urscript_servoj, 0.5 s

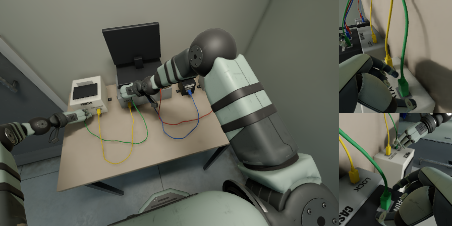R joints 118 -5 16 85 -19 12 -96, 628 24 136, 71 -2 -70, 0 100 -3, 30, tips 12 10 104, 12 69 105, 5 36 61, -8 35 53. L joints 95 20 -17 57 -63 1 -105, 636 275 44, 73 -2 -69, 5 100 3, 30, tips 13 -10 104, 13 -69 105, 6 -37 60, -8 -34 54. Torso joints 764. Base. Head -17 56. Camera 124 -19 665, 53 -16 -83, -29 -96 0
servoj([2.0570, -0.0889, 0.2869, 1.4825, -0.3344, 0.2112, -1.6709]) # right
rq_move(162) # right
set_thumb([0.012, 0.010, 0.104]) # right
set_index([0.012, 0.069, 0.105]) # right
set_middle([0.005, 0.036, 0.061]) # right
set_ring([-0.008, 0.035, 0.053]) # right
servoj([1.6571, 0.3529, -0.2897, 0.9895, -1.1073, 0.0099, -1.8321]) # left
rq_move(159) # left
set_thumb([0.013, -0.010, 0.104]) # left
set_index([0.013, -0.069, 0.105]) # left
set_middle([0.006, -0.037, 0.060]) # left
set_ring([-0.008, -0.034, 0.054]) # left
set_torso([0.764])
set_base([0.000, 0.000, 0.0000])
set_head([-0.2984, 0.9789])

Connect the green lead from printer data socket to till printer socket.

servoj([2.0883, -0.0872, 0.2910, 1.5259, -0.3319, 0.2262, -1.6684]) # right
rq_move(152) # right
set_thumb([0.012, 0.008, 0.104]) # right
set_index([0.012, 0.070, 0.105]) # right
set_ring([-0.008, 0.034, 0.055]) # right
servoj([1.6984, 0.3458, -0.3154, 1.0606, -1.1201, 0.0261, -1.8601]) # left
rq_move(151) # left
set_thumb([0.013, -0.008, 0.104]) # left
set_index([0.013, -0.070, 0.105]) # left
set_middle([0.006, -0.037, 0.062]) # left
set_ring([-0.008, -0.034, 0.055]) # left
set_base([0.000, 0.000, -0.0002])
